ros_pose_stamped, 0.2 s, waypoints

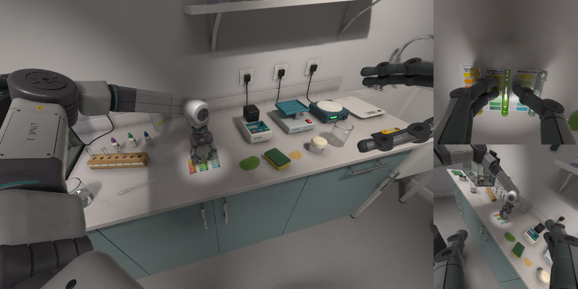R 472 -32 1297, 8 89 -45, 93 10 36, 126, tips 0 -75 146, 12 74 147, -12 74 147. L 542 394 917, 0 0 -100, 70 -71 0, 21, tips 0 20 145, 12 -19 147, -12 -19 147. Camera 132 46 1444, 63 43 -65, 52 -85 -6
right_pose: {position: {x: 0.4722, y: -0.0324, z: 1.2971}, orientation: {x: -0.498, y: -0.692, z: -0.452, w: 0.264}}
right_gripper: {position: 0.1261}
right_thumb: {thumb_x: 0.0000, thumb_y: -0.0749, thumb_z: 0.1456}
right_index: {index_x: 0.0115, index_y: 0.0736, index_z: 0.1467}
right_middle: {middle_x: -0.0115, middle_y: 0.0736, middle_z: 0.1467}
left_pose: {position: {x: 0.5418, y: 0.3943, z: 0.9170}, orientation: {x: -0.925, y: -0.380, z: 0.000, w: 0.001}}
left_gripper: {position: 0.0213}
left_thumb: {thumb_x: 0.0000, thumb_y: 0.0198, thumb_z: 0.1452}
left_index: {index_x: 0.0115, index_y: -0.0187, index_z: 0.1465}
left_middle: {middle_x: -0.0115, middle_y: -0.0186, middle_z: 0.1465}

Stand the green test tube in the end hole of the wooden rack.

right_pose: {position: {x: 0.4732, y: -0.0314, z: 1.2969}, orientation: {x: -0.498, y: -0.692, z: -0.452, w: 0.264}}
left_pose: {position: {x: 0.5415, y: 0.3937, z: 0.9161}, orientation: {x: -0.925, y: -0.380, z: 0.001, w: 0.001}}
left_gripper: {position: 0.0118}
left_thumb: {thumb_x: 0.0000, thumb_y: 0.0126, thumb_z: 0.1431}
left_index: {index_x: 0.0115, index_y: -0.0130, index_z: 0.1453}
left_middle: {middle_x: -0.0115, middle_y: -0.0129, middle_z: 0.1453}
